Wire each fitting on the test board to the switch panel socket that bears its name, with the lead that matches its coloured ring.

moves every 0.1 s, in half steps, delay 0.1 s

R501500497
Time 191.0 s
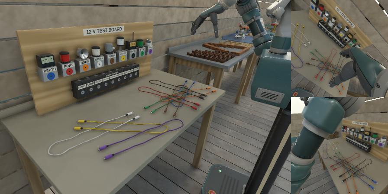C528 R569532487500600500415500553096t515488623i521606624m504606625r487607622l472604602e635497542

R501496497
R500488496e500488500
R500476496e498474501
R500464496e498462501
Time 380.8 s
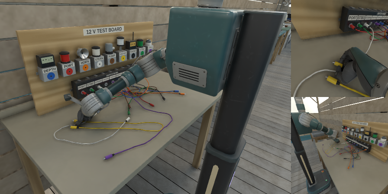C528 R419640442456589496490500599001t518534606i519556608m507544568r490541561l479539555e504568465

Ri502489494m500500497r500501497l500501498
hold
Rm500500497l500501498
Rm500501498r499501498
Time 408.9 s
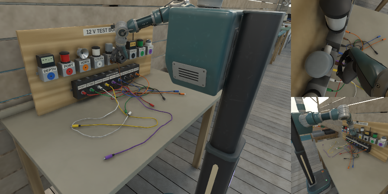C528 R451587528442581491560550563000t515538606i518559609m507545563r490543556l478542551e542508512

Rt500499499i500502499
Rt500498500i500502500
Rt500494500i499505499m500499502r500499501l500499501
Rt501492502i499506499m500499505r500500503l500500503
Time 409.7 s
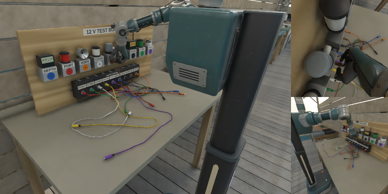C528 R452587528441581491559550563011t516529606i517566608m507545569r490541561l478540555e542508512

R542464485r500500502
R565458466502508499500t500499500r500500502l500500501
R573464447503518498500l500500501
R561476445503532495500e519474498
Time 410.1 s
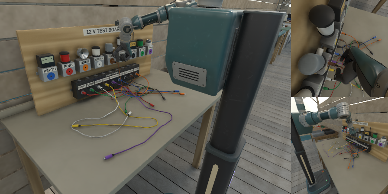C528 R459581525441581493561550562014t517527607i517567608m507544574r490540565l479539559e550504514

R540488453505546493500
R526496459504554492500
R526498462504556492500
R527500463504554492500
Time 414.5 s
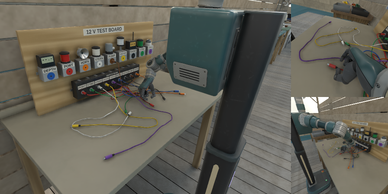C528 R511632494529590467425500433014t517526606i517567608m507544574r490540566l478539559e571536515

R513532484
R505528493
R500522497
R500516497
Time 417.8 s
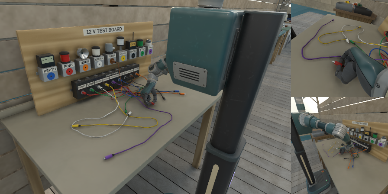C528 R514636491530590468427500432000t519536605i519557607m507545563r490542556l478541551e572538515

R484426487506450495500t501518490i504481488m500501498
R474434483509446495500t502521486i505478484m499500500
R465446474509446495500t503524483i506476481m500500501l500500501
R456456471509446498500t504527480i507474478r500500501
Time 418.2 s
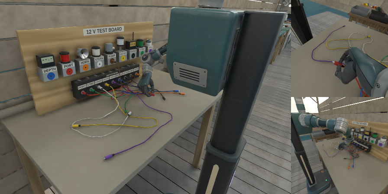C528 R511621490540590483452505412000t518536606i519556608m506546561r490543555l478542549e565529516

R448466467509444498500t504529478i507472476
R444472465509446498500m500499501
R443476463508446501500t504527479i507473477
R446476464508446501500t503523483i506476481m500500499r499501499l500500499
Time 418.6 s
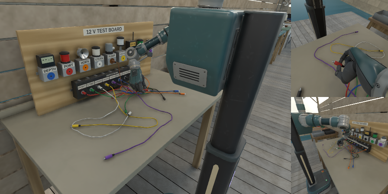C528 R500613485544590506490512401000t519536606i518557608m507545562r490543556l478542551e546525514

R447476465510446503500t502520487i505479485m500501498r499501498l500501498
R447476465508446504500t501516490i504482488
R447476465508446504500t500513492i503485490l501500500
R448476467509446505500t501517490i504482488m500500501r500500501l501499501
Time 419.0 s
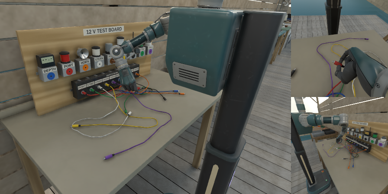C528 R489609479535589527529518406000t519536606i519556608m507546561r489544554l477543549e528523508

R448478467508446507500t502520487i505480485
R448476467506446508500t503523485i505477483m500499502l500499501e438478457
R450476468506446508500t503526482i506476480
R450476468505446506500t504528479i507474477
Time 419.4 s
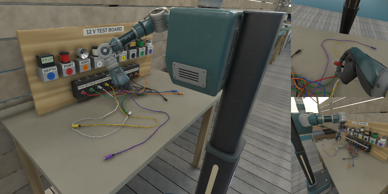C528 R477604473517589543562524425000t519535606i519556608m507546562r490544555l478542550e514519499

R450476468505446506500t504529478i507473476
R449478471505446509500
R452478472503446510500
R451476473502446509500
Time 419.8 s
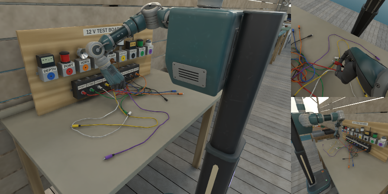C528 R465599468494588548585530456000t519536606i519556608m507545563r490544555l477542550e505514490

R449476471502446509500
R449476471500446510500
R451476473500446510500
R450476476499446508500
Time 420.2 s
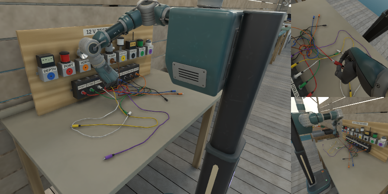C528 R453594462470586541593536492000t519536606i519556608m507545563r490544555l477542550e500510484

R447478475497446510500
R445480479497446510500
R443480486496446508500
R441482496496446508500
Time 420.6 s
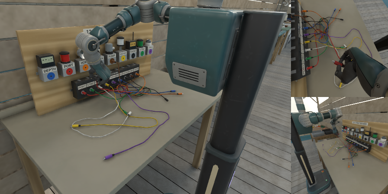C528 R443590457453584527588541523000t519536606i519556608m507545563r490544555l477542550e499507481

R439488507495446509500e509490508
R440492517493446508500e511498514
R438498531495452507500
R433504545497462505500
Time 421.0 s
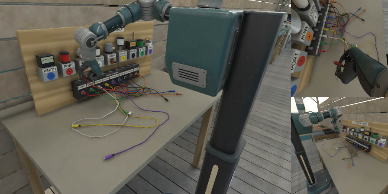C528 R428587457443582499567548557000t519536606i519556608m507545563r490544555l477542550e500505483

R439508545497476502500
R450506537498490501500
R470504521
R488500507
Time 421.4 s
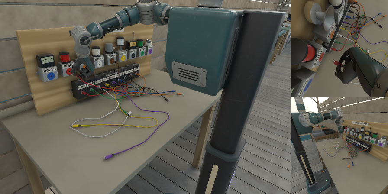C528 R416588465443581486555550567000t519536606i519556608m507545563r490544555l477542550e500510483

hold
hold
hold
hold
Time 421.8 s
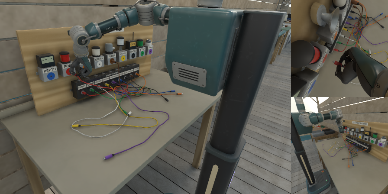C528 R413588467442581486554550567000t519536606i519556608m507545563r490544555l477542550e499510483

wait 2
R494500502
R488500507500498500500
R485500510
R483500511500498500500
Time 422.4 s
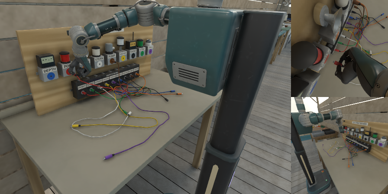C528 R412589468443581486554550568000t519536606i519556608m507545563r490544555l477542550e499511482

R485498510502498499500t503525482i507474479m500500499
R489498506t502521486i506477483m500501498r500500499l501501500
R492498503t502520487i505478484m500501499
R495498504t503523484i506476481l501500500
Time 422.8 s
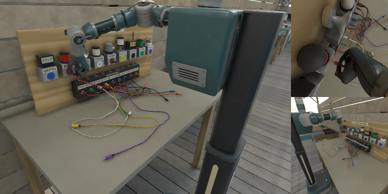C528 R409589470443581486553550568000t518536606i519556608m507545561r490544555l478542550e497512481

R495498504t503526481i506474478m500500501r500500501
R497500502t504529478i507472475
R497498500502502503500t504528478l500500501
R497496500502504503500
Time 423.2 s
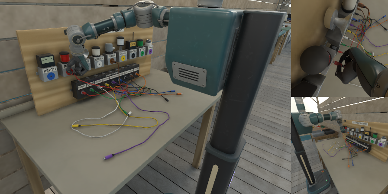C528 R408589471443581486553550568000t518536606i519556608m507546562r490544556l478542550e497513480

R498496501502506503500
R497496502504506505500
hold
hold
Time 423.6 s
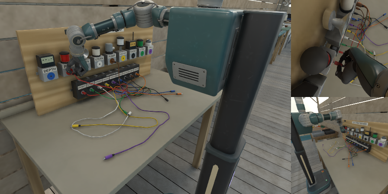C528 R407588472440580489554550567000t518537606i519557608m507546562r490544556l478542551e497513480

hold
R500494500500502500500
R500492503499504498500
R498492504
R495494507
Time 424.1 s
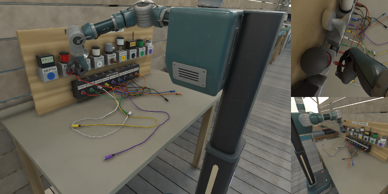C528 R407588472441580490556550566000t517537606i518557608m507546562r490544556l478542551e497513480

R493494508
R491494512
R490494513
R490492513
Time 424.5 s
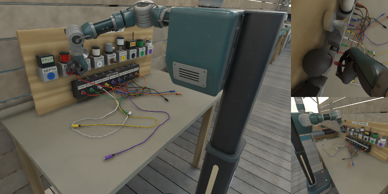C528 R407588473441580490556550566000t516537606i518557608m507546562r490544556l478542551e496513479

R490492513
R491492515
R491492515
hold
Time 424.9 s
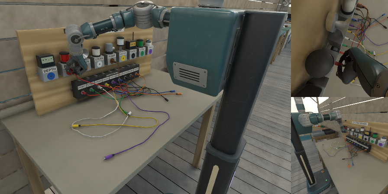C528 R406588473441580489556550566000t515537606i518558608m507546562r490544556l478542551e496514479

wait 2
R495494507
R498494501
R500496497
R504496492
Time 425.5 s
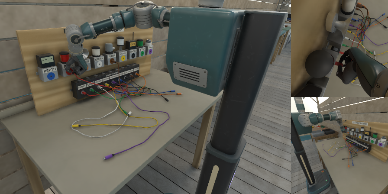C528 R406588473441580490556550566000t515537605i518558608m507546562r490544556l478542551e496514479

hold
R503496495
hold
hold
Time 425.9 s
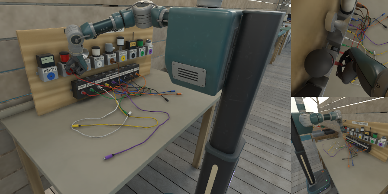C528 R406588473441580490556550566000t516537606i519557608m507546562r490544556l478542551e496513479

Rt503516490i504483489
Rt499500500i500499500
Rt500499500i500501500
Rt500499500i500501500
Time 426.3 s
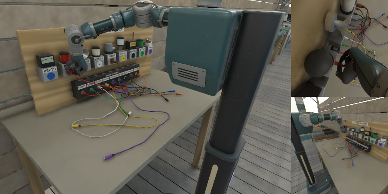C528 R406588473441580490556550566000t517536606i518558609m507546562r490544556l478542551e496513480

Rt500498499i500501499
Rt500497499i500501499
Rt500493501i499506499m500499504r500498503l501498502
Rt500495501i499506499m500499506r500499503l500499503
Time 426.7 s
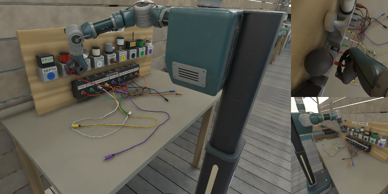C528 R406587473441580490556550566004t517534605i518561609m507546562r490544556l478542551e496513479

Rt501497501m500500506r500498506l501498506
Rt501499500i500501500m500500506r500499504l500499504
R512490496t500497500i500502500m500499505r500500504
R531474491t500497500i500501500m500499504r500500502l501500502
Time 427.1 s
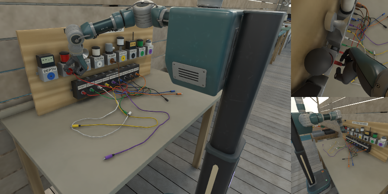C528 R406588472441580490556550566012t517529607i517567608m507545569r490541562l478540556e496513479

R556462484500504500500m500499503r500500502l501500502
R580462472502510499500
R582470466503522498500r500500501l500500501
R564482468503538495500r500499501l500500501
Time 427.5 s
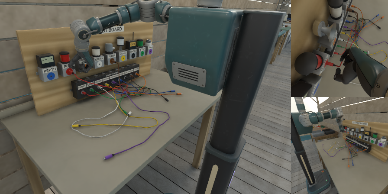C528 R417581470440580492558550564014t517526607i517568608m507543574r490541564l479539558e502505486

R542492472504548492500e482486474
R532498472505552491500r500499501
R531496475504554492500
R534496478503554490500
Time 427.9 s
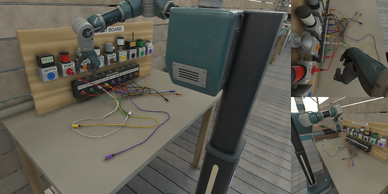C528 R428579465444582513577545545014t517526607i517568608m507543574r490540565l478539559e500501482

R534496481503552490500
R534498481501552492500
R532502482499552493500
R532504485498552491500e491526495
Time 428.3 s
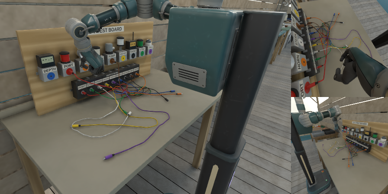C528 R435578462459584534591540512014t517526607i517568608m507543574r490540566l478539559e497502478

R531506488500552490500e493530498
R532510492498552491500e496524501
R531514494498552491500e497524502
R529514498497552492500
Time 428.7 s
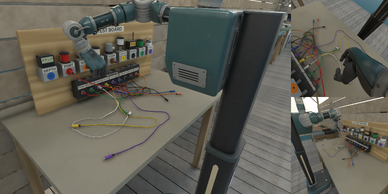C528 R443580460480587545591534476014t517526607i517568608m507543574r490540566l478539559e496507477

R528516501497552492500
R527518505495552494500
R525522506495552494500
R523522507495552494500
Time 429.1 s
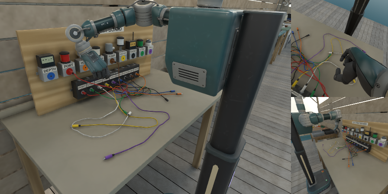C528 R449583461502588547577528443014t517526607i517568608m507543574r490540566l478539559e497512480

R523524510493552495500
R521524511493552495500
R520526512492552496500
R518524514492552496500e533534535
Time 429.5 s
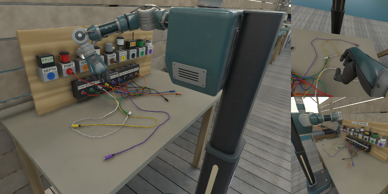C528 R455589463523590538551523417014t517526607i517568608m507543574r490540566l478539559e501517486

R520526515492552496500
R520526515492552499500
R518526514492552499500
R517526515493552501500
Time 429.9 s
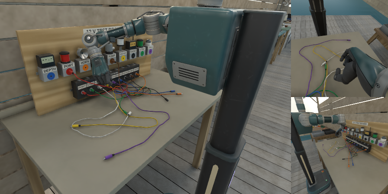C528 R459594466536591521516516403014t517526607i517568608m507543574r490540566l478539559e509523495

R518526516493552501500
R518528516491552502500
R517528515491552502500
R516530513492552503500
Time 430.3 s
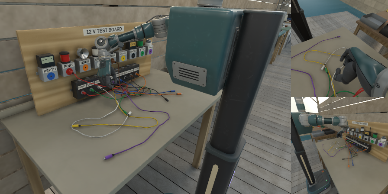C528 R463600469541591501478511403014t517526607i517568608m507543574r490540566l478539559e521528503

R514530512494552505500
R513532513494552505500
R513536513492550506500
R514544512492552506500
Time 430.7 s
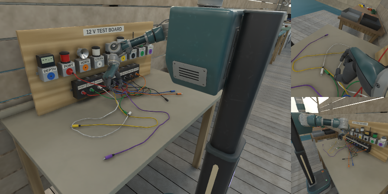C528 R466607471535592481443505418014t517526607i517568608m507543574r490540566l478539559e535532510

R514558512495542504500
R513576513500522503500
R509578511
R505564506
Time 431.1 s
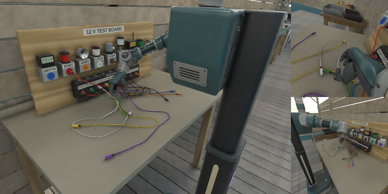C528 R468619474525592469422500437014t517526607i517568608m507543574r490540566l478539559e545538512

R504538502500500500500
R504516499
hold
hold
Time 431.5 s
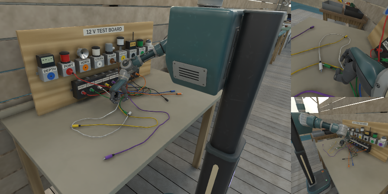C528 R469629475525592469422500438014t517526607i517568608m507543574r490540566l478539559e544544510

R508502491500502500500t500503500i500497500
R516506482500504500500t500501499i500499499
R524510476501506502500t501505498i501495498m500500499r500500499l501500499
R526512475501506502500t500503500i500497500m499500500r500500501l501500500
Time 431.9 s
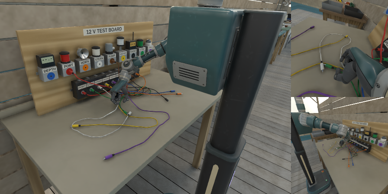C528 R471630474524592469421500439012t517528606i517566608m507543574r490540566l478539559e546544510

R524520476500506500500t500502499i500497499m500500499r500500499
R521524481500506500500t500499501i500499501m500500501r500500501
R513526487500506500500t500499500i500498500
R505522493t501505499i501494498m500500498r500500498l500500498
